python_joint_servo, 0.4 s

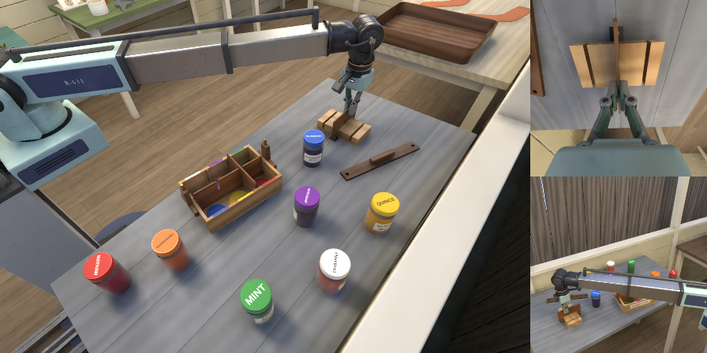R joints 43 92 222 222 0 -92 138, 713 -611 72, 0 1 -100, 1 100 1, 3. Torso joints 601. Base. Camera 10 -925 621, 46 46 -76, 66 -75 -6
arm.servo_j([0.746, 1.603, 0.222, 0.222, 0.004, -1.611, 2.409])
arm.gripper.move(0.003)
torso.move(0.601)
base.move(0.000, 0.000, 0.000)

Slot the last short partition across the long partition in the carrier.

arm.servo_j([0.745, 1.617, 0.222, 0.222, 0.004, -1.624, 2.409])
arm.gripper.move(0.000)
